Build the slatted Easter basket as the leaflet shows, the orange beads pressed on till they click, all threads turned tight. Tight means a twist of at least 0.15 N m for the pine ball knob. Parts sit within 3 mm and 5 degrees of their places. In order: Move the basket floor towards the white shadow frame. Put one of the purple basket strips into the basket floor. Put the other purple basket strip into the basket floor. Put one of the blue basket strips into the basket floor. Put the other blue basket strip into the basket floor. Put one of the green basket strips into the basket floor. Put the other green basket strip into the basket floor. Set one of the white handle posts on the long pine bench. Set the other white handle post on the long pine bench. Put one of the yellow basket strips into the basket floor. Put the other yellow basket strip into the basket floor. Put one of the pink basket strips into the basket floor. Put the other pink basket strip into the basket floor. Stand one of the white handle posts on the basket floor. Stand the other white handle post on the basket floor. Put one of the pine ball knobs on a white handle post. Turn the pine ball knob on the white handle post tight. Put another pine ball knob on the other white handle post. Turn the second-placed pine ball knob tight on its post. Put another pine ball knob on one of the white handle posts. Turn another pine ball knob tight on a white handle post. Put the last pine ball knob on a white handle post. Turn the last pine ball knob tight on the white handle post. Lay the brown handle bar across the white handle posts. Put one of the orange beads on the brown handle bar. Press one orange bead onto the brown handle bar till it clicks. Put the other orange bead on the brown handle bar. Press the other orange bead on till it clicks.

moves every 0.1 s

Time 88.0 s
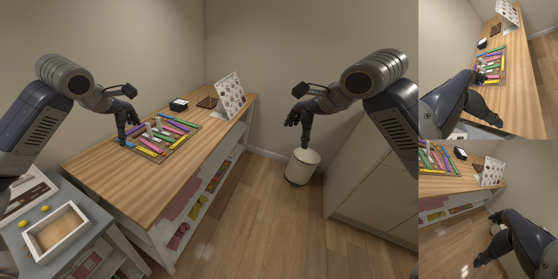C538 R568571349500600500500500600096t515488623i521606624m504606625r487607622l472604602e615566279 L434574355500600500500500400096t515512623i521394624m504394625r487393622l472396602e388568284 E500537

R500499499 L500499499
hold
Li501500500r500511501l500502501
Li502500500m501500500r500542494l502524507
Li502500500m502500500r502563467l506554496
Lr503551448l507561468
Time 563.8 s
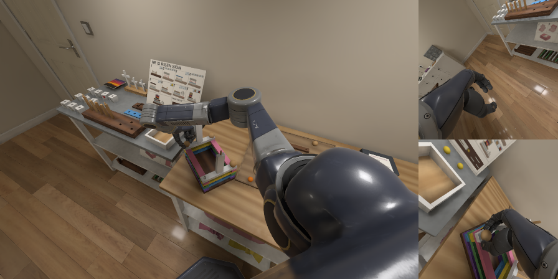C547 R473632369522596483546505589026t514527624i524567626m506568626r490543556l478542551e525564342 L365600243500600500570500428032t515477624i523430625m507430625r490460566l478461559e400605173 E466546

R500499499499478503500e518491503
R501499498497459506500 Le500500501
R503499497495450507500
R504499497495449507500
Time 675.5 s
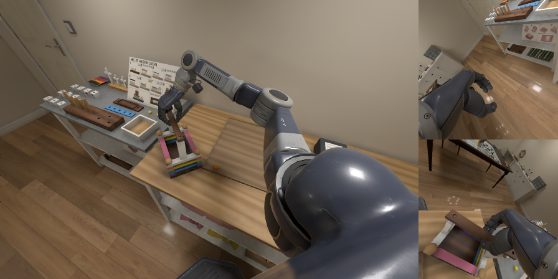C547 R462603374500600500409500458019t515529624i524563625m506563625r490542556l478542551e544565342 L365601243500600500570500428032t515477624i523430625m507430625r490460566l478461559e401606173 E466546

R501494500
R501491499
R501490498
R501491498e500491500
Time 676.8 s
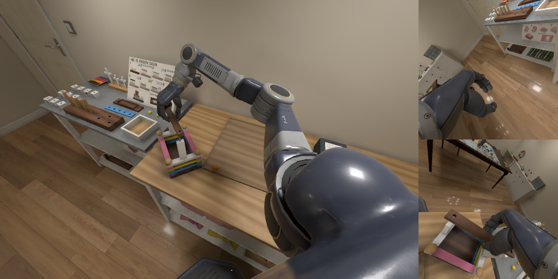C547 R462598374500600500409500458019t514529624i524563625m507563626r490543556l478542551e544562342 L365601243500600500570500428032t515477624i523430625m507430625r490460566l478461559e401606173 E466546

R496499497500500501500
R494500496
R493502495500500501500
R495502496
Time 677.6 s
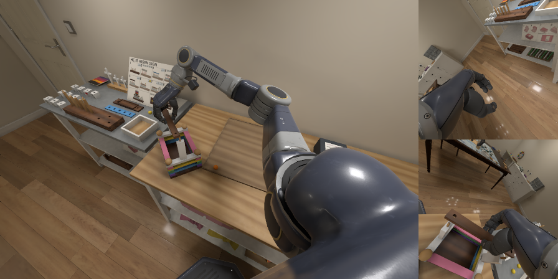C547 R459599372499600500409499458019t514529624i524563625m506563626r490543556l478542551e542563342 L365601243500600500570500428032t515477624i523430625m507430625r490460566l478461559e401606173 E466546

hold
hold
hold
hold
R504500500501500501500
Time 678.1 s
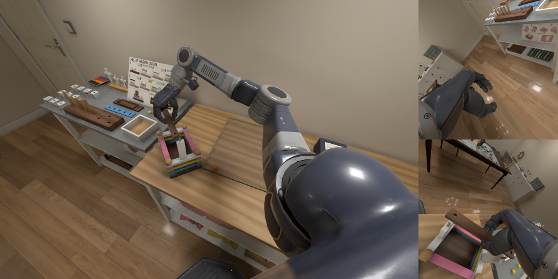C547 R459599372499600500409499458019t515529624i524563625m506563626r490543556l478542551e542563342 L365601243500600500570500428032t515477624i523430625m507430625r490460566l478461559e401606173 E466546

R507501501
R508503502501501501500
R508505502501501501500
R506506501501501501500
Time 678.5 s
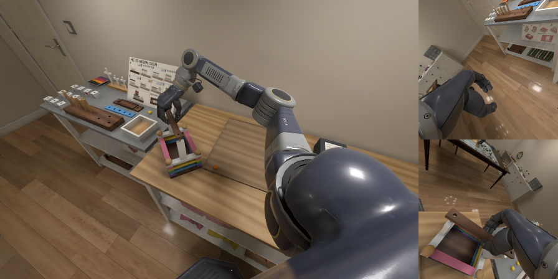C547 R462601374497600502409498459019t515529624i524563625m506563626r490543556l478542551e546565342 L365601243500600500570500428032t515477624i523430625m507430625r490460566l478461559e401606173 E466546

R503506500
R501505500
R501504499
hold
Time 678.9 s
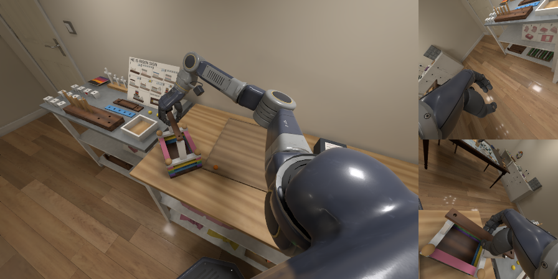C547 R462604374497600502409498459019t515529624i524563625m506563626r490543556l478542551e547567341 L365601243500600500570500428032t515477624i523430625m507430625r490460566l478461559e401606173 E466546

hold
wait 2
R501501499
R501504499t503529488i498486495m500486493
R501507499t504530488i498485495m500485493
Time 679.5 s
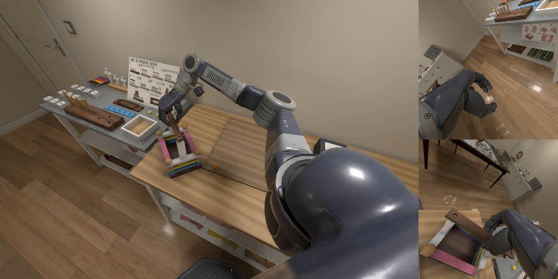C547 R462605374497600502409498459019t515529624i524563625m506563626r490543556l478542551e547567341 L365601243500600500570500428032t515477624i523430625m507430625r490460566l478461559e401606173 E466546

R501508499
R502506499
R502504499
hold
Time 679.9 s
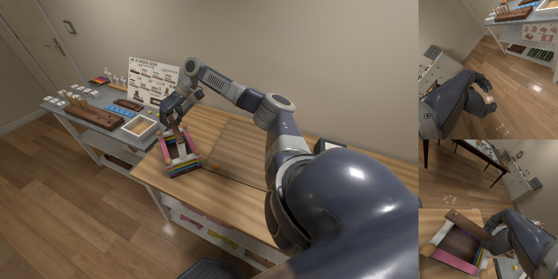C547 R462607374497600502409498459018t515530624i524563625m508563626r490543556l478542551e547569341 L365601243500600500570500428032t515477624i523430625m507430625r490460566l478461559e401606173 E466546

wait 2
Rt501516495i498492498m499492497
Rt499500500i500499500m500499500
Rt500498500i500501500m500501500
R501500499t500498500i500503500m500503500
Rt501497500i500504500m500504500
Rt501495500i500506500m500507500r500499502l500499501
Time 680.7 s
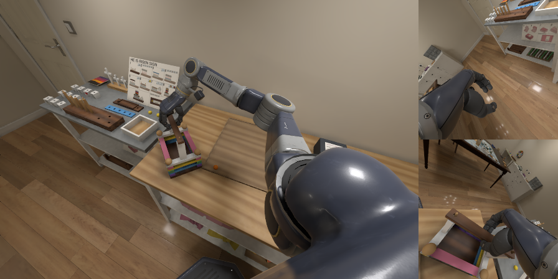C547 R462608374497600502409498459026t515526624i524567626m508567626r490543556l478541551e547569341 L365601243500600500570500428032t515477624i523430625m507430625r490460566l478461559e401606173 E466546

Rt500496500r500500504l501497503
Rm499503499r500499504l501498505
Rm499500499
Rr500497504
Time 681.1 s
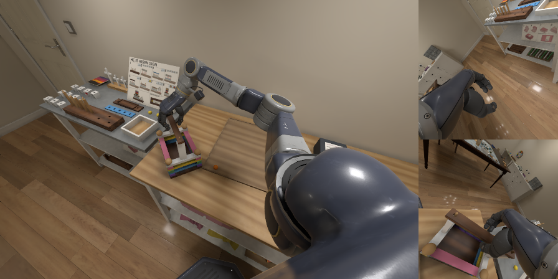C547 R462608374497600502409498459033t515523624i524571626m507571625r490542561l478539555e547569341 L365601243500600500570500428032t515477624i523430625m507430625r490460566l478461559e401606173 E466546

Rt500501500r500498505l500500502
hold
R501496499l501500502e499495501
R501491499r500500501l501500502e499492501
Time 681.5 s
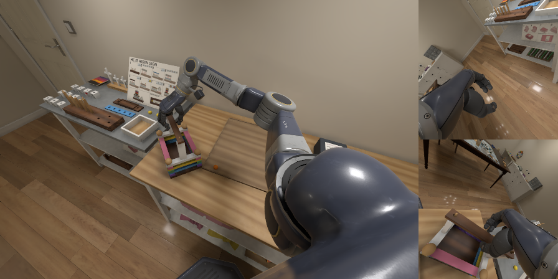C547 R462606374497600502409498459032t515524624i524571626m507571625r490540565l479539558e547568341 L365601243500600500570500428032t515477624i523430625m507430625r490460566l478461559e401606173 E466546

R503485499500501500500r500500501e500491501
R507478500500504501500l500500502
R517481501500511501500l500500501
R532491502500522500500
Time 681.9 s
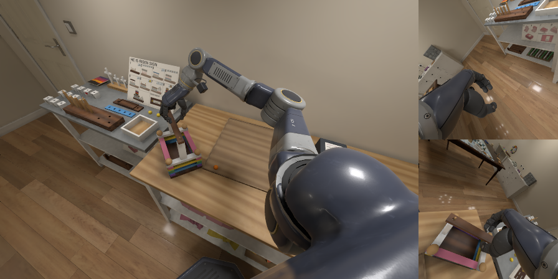C547 R467599374497600503404498471032t515524624i524571626m507571625r490540566l478539560e552565341 L365602243500600500570500428032t515477624i523430625m507430625r490460566l478461559e402606173 E466546

R546502503500531500500e557501482
R555510504499537500500e562501474
R558514504499541500500e559500468
R558515504499542500500e552497465
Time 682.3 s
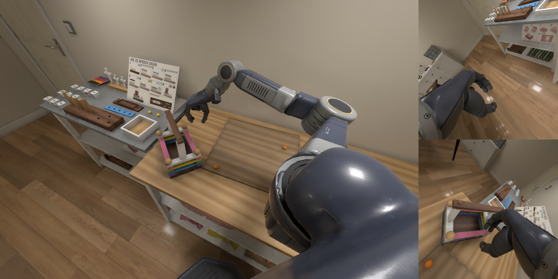C547 R491604376499600504404498529032t515524624i524571626m507571625r490540566l478539559e578565330 L365601243500600500570500428032t515477624i523430625m507430625r490460566l478461559e401606173 E466546

R558515504499542500500e544493464
R558514504500542500500e537490464
R558515504500541500500e530490466 Le500500500
R558515504499541500500e524492471
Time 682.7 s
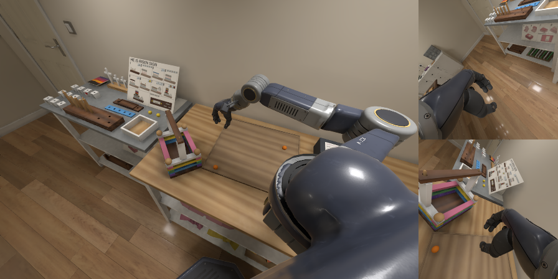C546 R517611379501600503440498580032t515524624i524571626m507571625r490540566l478539559e596562313 L365601243500600500570500428032t515477624i523430625m507430625r490460566l478461559e401606173 E466546

R558515504499542500500e518495476
R558515505499542500500e513500480 Le500500500
R558515505500542500500e509504485 Le501500500
R558515505500542500500e506506489
